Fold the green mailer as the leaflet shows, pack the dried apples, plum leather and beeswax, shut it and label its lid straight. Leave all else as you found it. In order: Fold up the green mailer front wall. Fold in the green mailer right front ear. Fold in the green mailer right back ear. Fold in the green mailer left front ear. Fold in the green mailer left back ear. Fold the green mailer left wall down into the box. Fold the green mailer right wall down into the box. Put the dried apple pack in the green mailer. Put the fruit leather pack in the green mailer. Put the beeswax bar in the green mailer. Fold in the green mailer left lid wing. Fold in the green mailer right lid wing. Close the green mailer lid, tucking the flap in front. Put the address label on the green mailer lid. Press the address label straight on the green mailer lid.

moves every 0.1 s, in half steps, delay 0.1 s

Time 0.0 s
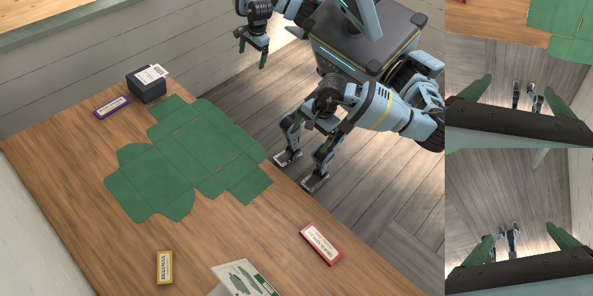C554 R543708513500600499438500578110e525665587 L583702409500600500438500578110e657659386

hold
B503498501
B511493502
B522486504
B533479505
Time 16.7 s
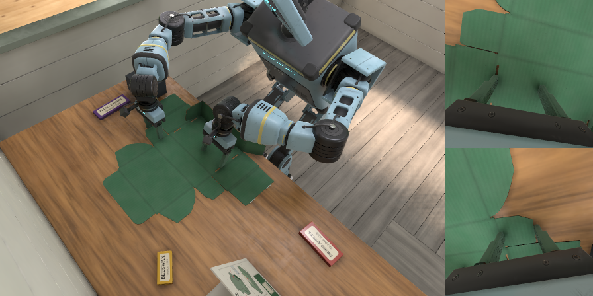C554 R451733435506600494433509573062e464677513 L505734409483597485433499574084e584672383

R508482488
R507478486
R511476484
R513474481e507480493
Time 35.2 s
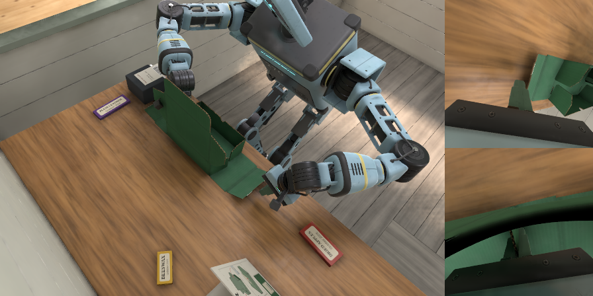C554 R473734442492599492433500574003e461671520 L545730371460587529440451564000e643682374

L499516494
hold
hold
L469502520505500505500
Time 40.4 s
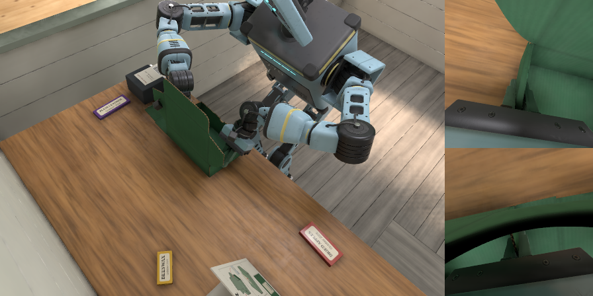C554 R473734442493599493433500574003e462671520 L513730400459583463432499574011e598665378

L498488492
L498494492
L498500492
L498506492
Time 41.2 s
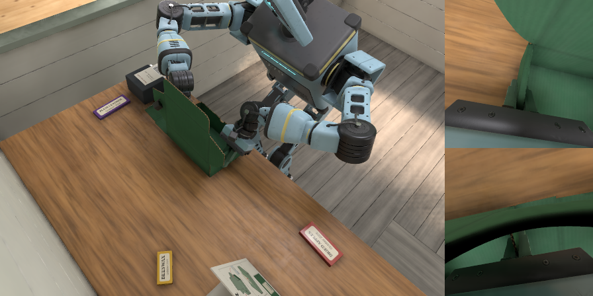C554 R473734442493600493433500574003e462671519 L514730400458583463433499574009e598664377

L498548492
hold
hold
hold
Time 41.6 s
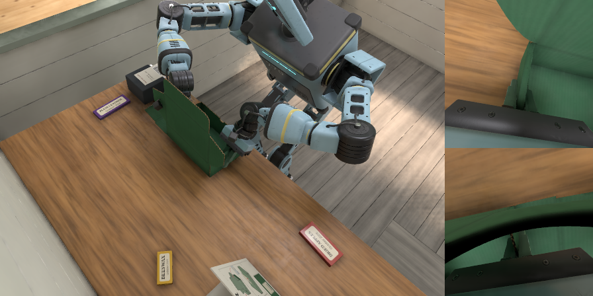C554 R473734442493599493433500574003e462671519 L514731400459584464433499574010e598665377

hold
L496544493
L496546493
L496548493
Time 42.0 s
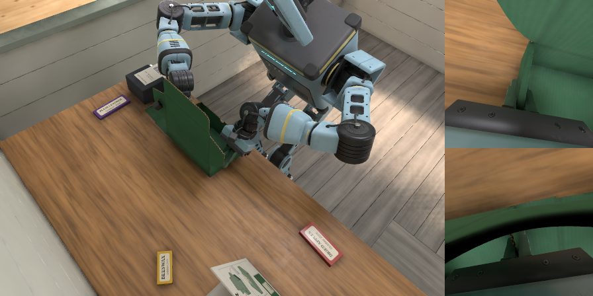C554 R473734442493599493433500574003e462671519 L514731400459584464433499574009e598665377

hold
hold
hold
hold
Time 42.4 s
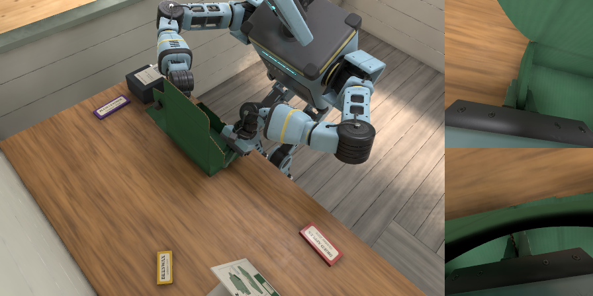C554 R473734442493599493433500574003e462671519 L514731400459584464433499574010e598665377

hold
hold
L496546491496500503495
L496546491495500503495
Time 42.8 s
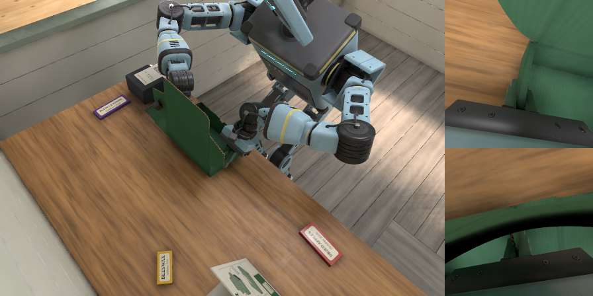C554 R473734442493599493433500574003e462671519 L514731400460584464433499574010e598665377

L496546491495498503495
hold
hold
hold
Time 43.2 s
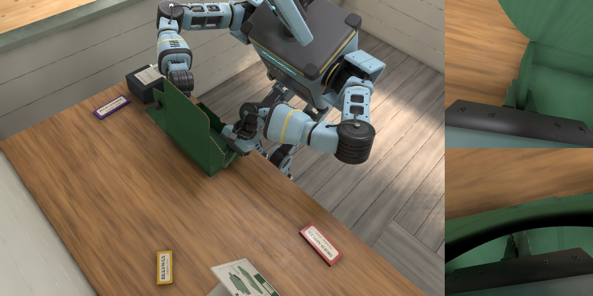C554 R473734442493599493433500574003e462671519 L514731400460584464433499574009e598665377

hold
L496548491
L496550491
L496552491
hold
L496554491
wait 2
L498552490492500500510
L500550488487500496517
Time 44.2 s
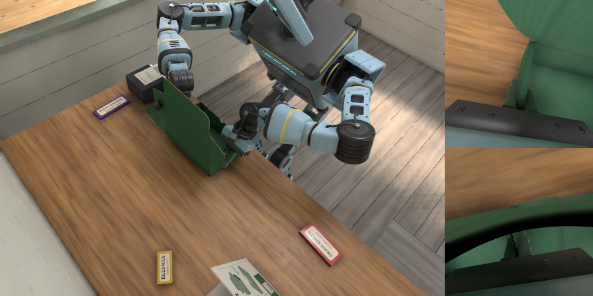C554 R473734442493599493433500574003e462671519 L514731400460584464433500574010e598665377

L501546485485498495500
L503544483480498494504
L502542481478498492500
L502542481478498492500e466508513
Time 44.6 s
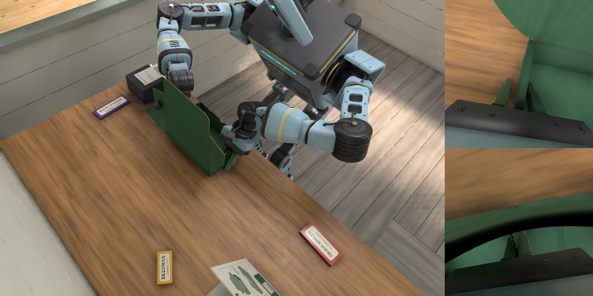C554 R473734442493599493433500574003e462671519 L515732399465585460434507575030e595664378

L501542484483498495500e473510509
L497542486488498500500e482516504
Le488518500
hold
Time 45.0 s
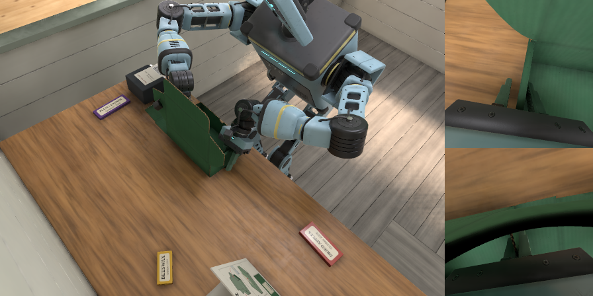C554 R473734442493599493433500574003e462671519 L515731398469584455435515574030e593662380

L498544488
hold
L498544488490498502484
hold
hold
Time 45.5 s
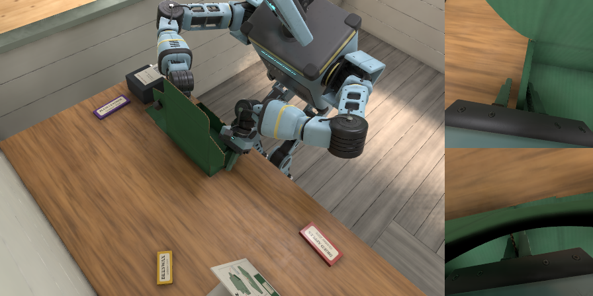C554 R473734442493599493433500574003e462671519 L515731398469584455435515574029e593662380

hold
L502540481488492500491
L499536484493492505500
R500532500502498500500 L497530486498492511500
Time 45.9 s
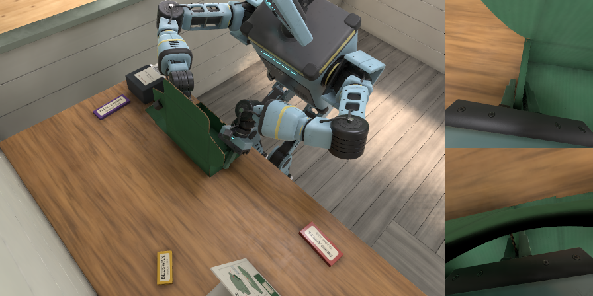C554 R473734442493599493433500574003e462671519 L514732399466584459436512576015e594663379

R497518496495500505500 L494522489503496514500
R496504491490502512500 L493518487503498516500
R506500478 L505516475498500513500
R519502464 L519518462
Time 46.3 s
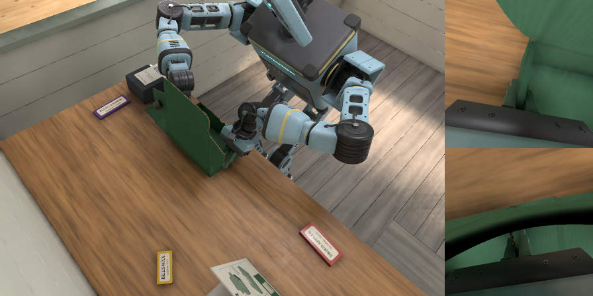C554 R473733441491599492433500575003e462670519 L514731399460585465433499574010e600665377

R534506455 L533522451e544506487
R543506449 L542522445
R546506446e526496448 L546522442
R546504446 L547522442
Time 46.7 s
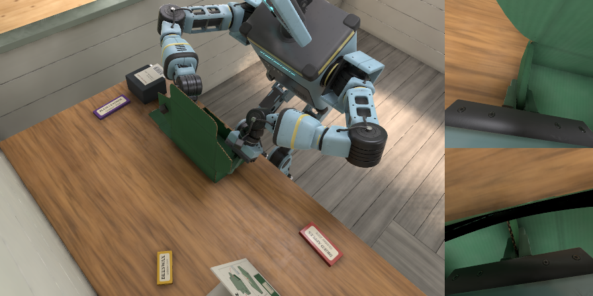C554 R480733433489599490433500575003e466670509 L520731391459584464434499575010e611665374

R544504446 L546522444
R545506448 L544522446
R538506456 L539522451
R531504463498498500500 L535522458
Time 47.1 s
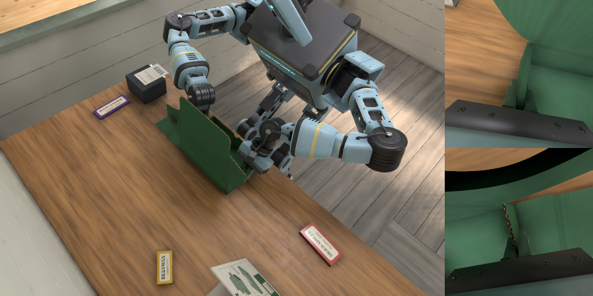C554 R489733422487599489434500575003e473671499 L529731381459584464433499574010e624667373

R518504478 L521522471
R508504488 L511524484
L504532491e502506500
L504542491e502512498
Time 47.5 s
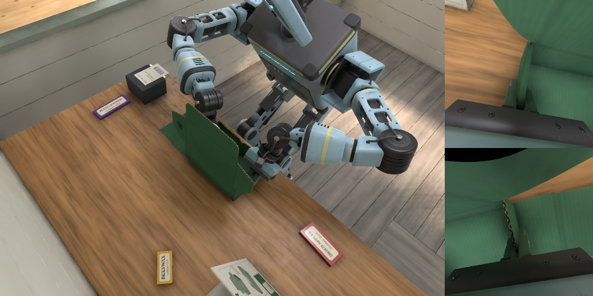C554 R492733419486598488433500575002e475671497 L532731377459583463433500574010e627667373

L504544491498502500500
hold
hold
hold
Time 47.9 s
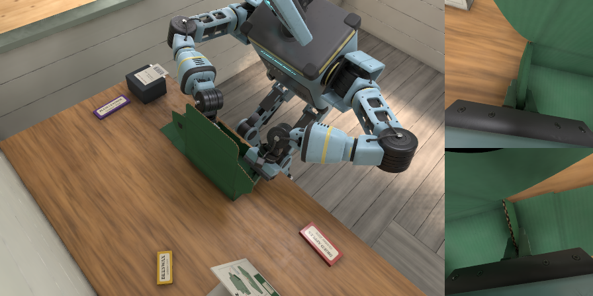C554 R492733419486598488433500575002e475671496 L532731377459584463433500574010e626667373

R490502492500496498500 L504540491
R483500487500494498524 L504538491
R483494487
R492488491498500498500
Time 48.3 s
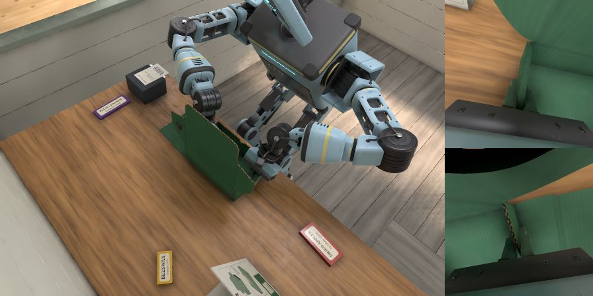C554 R490732417487598488431500573022e475671496 L533731377460584463432500573010e626667373

R513484483488500490500e494492509
R530486467476500484500
R533494451475502497500
R527502440478504513500
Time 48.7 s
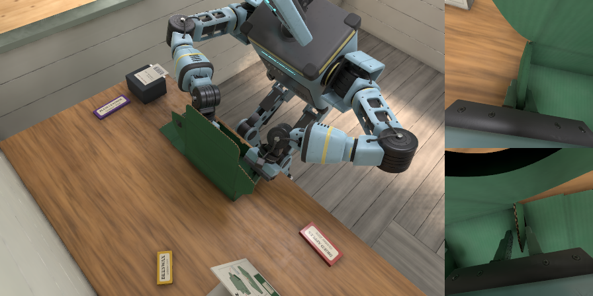C554 R494729413493597476432513572027e473671498 L533731377459584463432499574010e627667373

R514502436485502515500
R497502444492502510500
R487502458
R489504474498500500500
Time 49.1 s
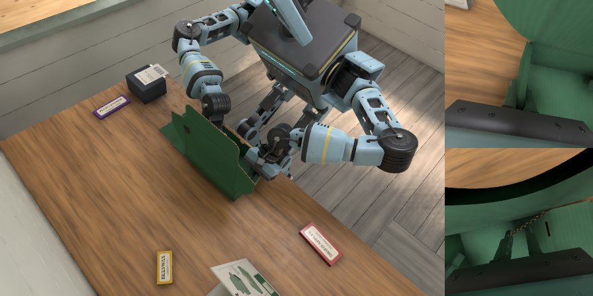C554 R496729401484593468432513573027e479671491 L533731377459584463432499574010e627667373

R491504485
R497498496
R503470516e489474516
R511440536e480454533
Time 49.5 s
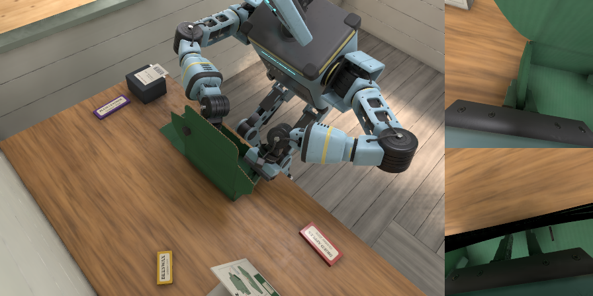C554 R496726401484593467432514572026e480670491 L533731377460584463432500574010e627667373

R505422548507498495500e480452535 Le502518498
R493424548514498487534e482460534
R473452556521496482500
R454484566524496479500
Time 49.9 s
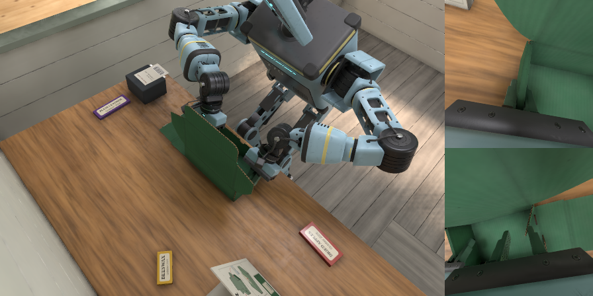C554 R496712411490595472432514572043e476663497 L533731377460584464432499574010e627667373

R445504570526496478500
R445514570524496479500
R448526567520498486500e469516547
R449534563511498492500e468514553
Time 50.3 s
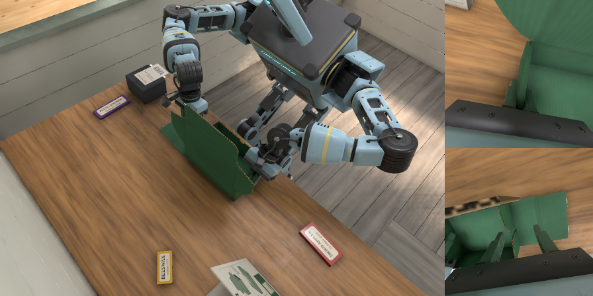C554 R484713428506599490432511573061e468666508 L533731377460584463432500574010e627667373

R453546558e467522560
R454556558e469526559
R454560556
R457558551
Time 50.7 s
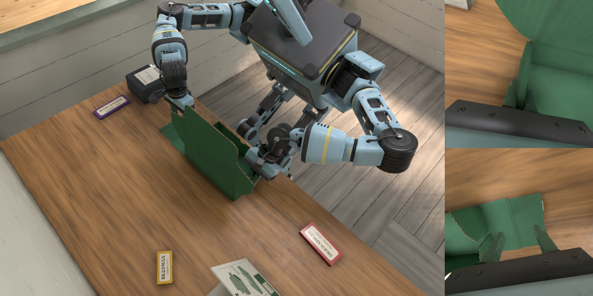C554 R475723440507599492432511572061e462669518 L533731377460584464433500574010e627667373

R475550529
R493542505
R501530494
R503522493
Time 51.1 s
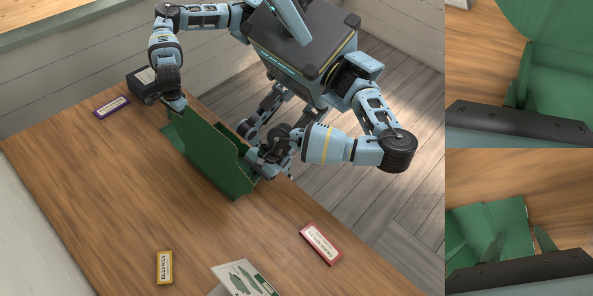C554 R471732446507599492432511572061e459675526 L533731377460584463433500574010e627667373

R506512491
R511508484
R516508478
R516506478500500498500
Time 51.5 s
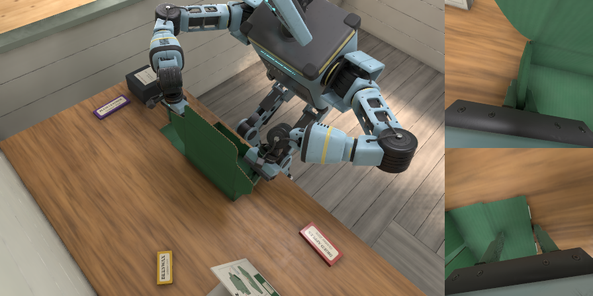C554 R472734444506600493432509573062e460676523 L533731377460584463433500574010e627667373

R513506483
hold
hold
R509504486
R509502486495496495500
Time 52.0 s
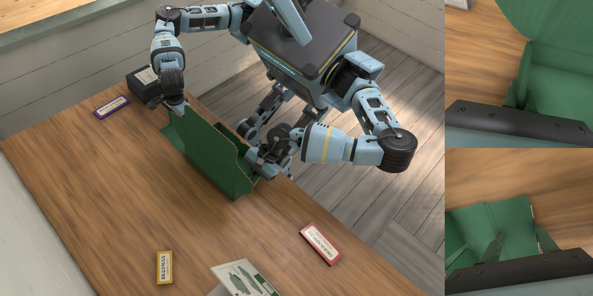C554 R472734444505600494432508573063e460676522 L533731377460584463433500574010e627667373

R509496486
R509488486497496496500
R511480484
R513476483e503484495
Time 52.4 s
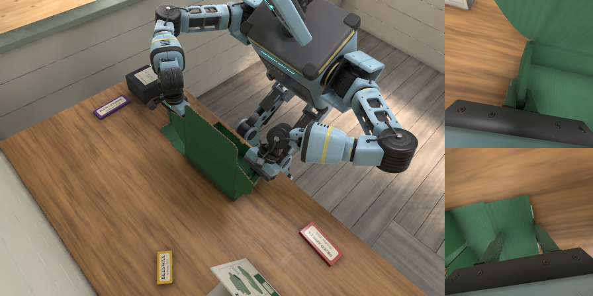C554 R472733444505600494431508572063e460676522 L533731377460584463432500574010e627667373

R516472480e504482497
R520468478e505484493
R523468473e507488484
R526470468e509488482
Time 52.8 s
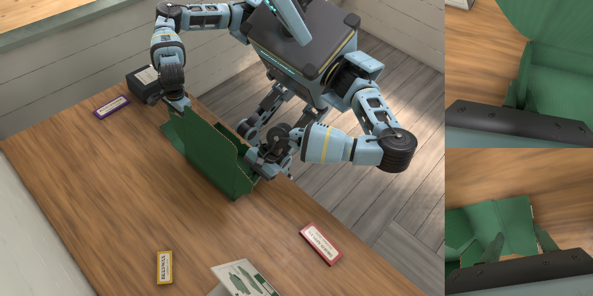C554 R473725442505600494431508572063e461671520 L533731377460584463432500573010e626667373

R531472463e511488475
R537476460e513488473
R540484455e516492466
R538492458e516496466 L503536493
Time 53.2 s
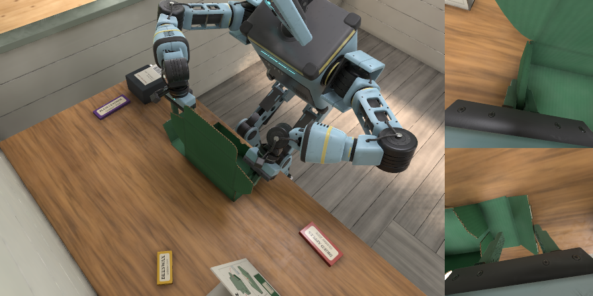C554 R479718437505600494431508572062e465667514 L533731377460584463432500573010e626667373

R513490481
R478488513495500495460
R451494540485500489460
R440504555476500484460
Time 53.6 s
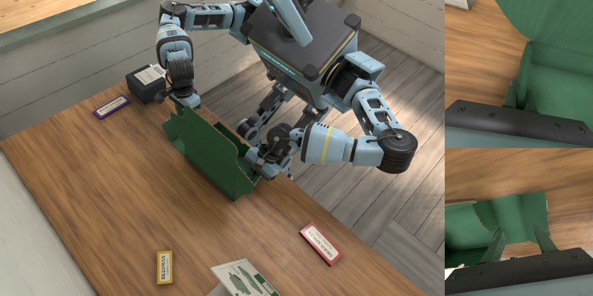C554 R480715435507600493431510572052e464666514 L533731377460584463432500574010e626667373

R433510562474502483462e464530615
R436516558474502483500
R458540535474502483500
R480564512474502483500
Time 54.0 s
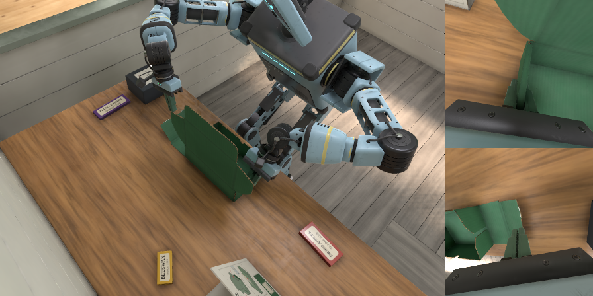C554 R465717450519594472434534568000e456676543 L533731377460584463432500574010e627667373

R490576500474504483500
R491572498476504484500
R493544497486502491500
hold
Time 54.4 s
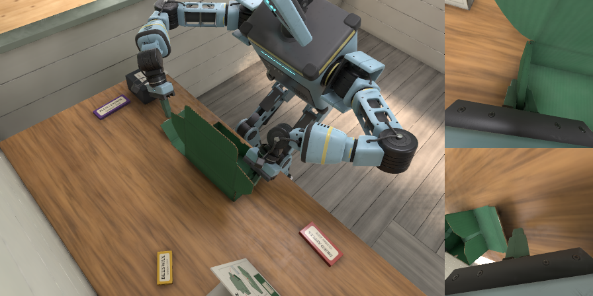C554 R463730451528586457440551562000e456686550 L533731377460584463432500574010e627667373

hold
hold
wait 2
R499504496
R501506496
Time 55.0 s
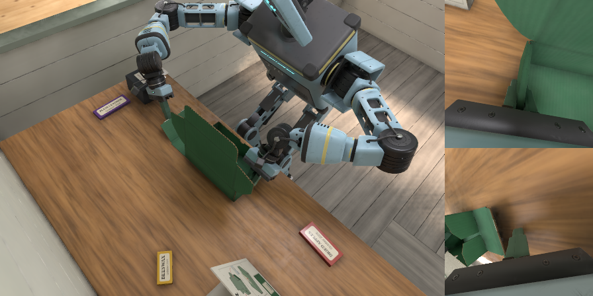C554 R463732451529584455441553561000e456687551 L533731377460584463432500574010e627667373

hold
hold
hold
R524500469495500497500e499496486
R549500441489502494500
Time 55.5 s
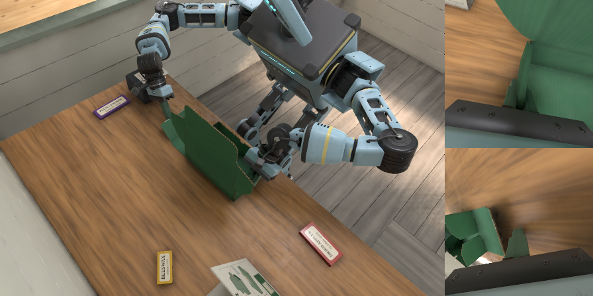C554 R463732451529584455441553561000e456688551 L533731377460584463433500574010e627667373

R561500429488502492500
R556496432488502492500
R540484447488502492500
R517460472490502492527
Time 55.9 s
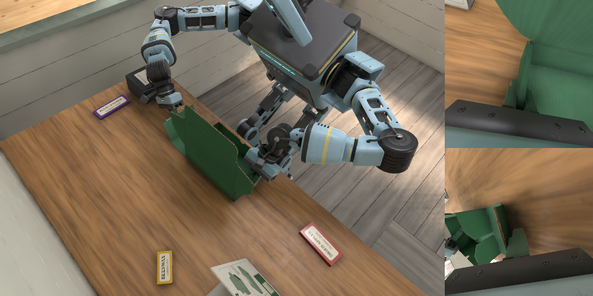C554 R476731436533578447445562556000e456689542 L533731377460584463432500574010e627667373

R514454477491502494500e500486490
R520456467493502495540e501480484
R531464453493502497533
R540474443493504497500
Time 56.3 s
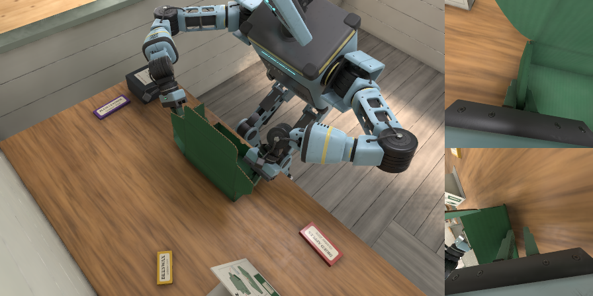C554 R480721432536573442448567553035e456686538 L533731377460584463432500574010e626667373

R545480438494506501500
R549484439498506509500
R545490450505508517500e513458440
R535500462513508526500e518444437
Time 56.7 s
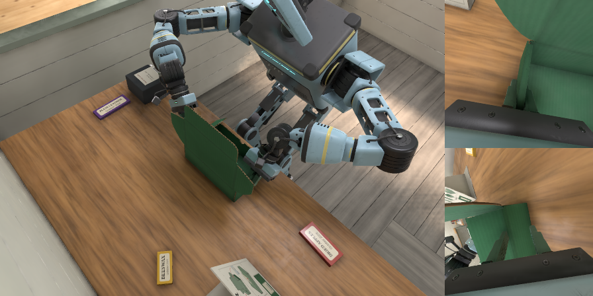C554 R488716421532572438448568552044e458684530 L533731377460584463432500573010e627667373

R532524465522510540500
R521542473527510554493
R502548491528510560500
R493554504526508558490
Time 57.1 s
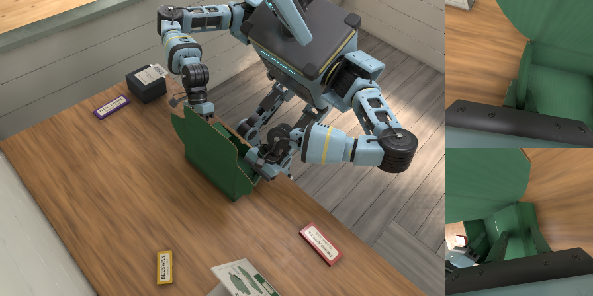C554 R494718415505585447437543564046e463671515 L533731377460584463432500574010e627667373

R489550506518506551490e538470445
R485538509513504544490
R487524507506502531479
R490512502500502520500
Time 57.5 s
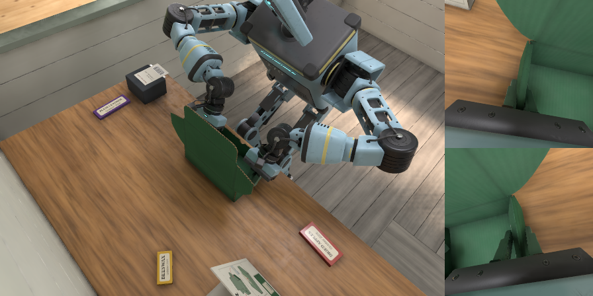C554 R493726417468586460430507571027e472664503 L533731377460584463432500574010e627667373

R492506500500500510500
R495506497
R495508497
R495510497502500500496
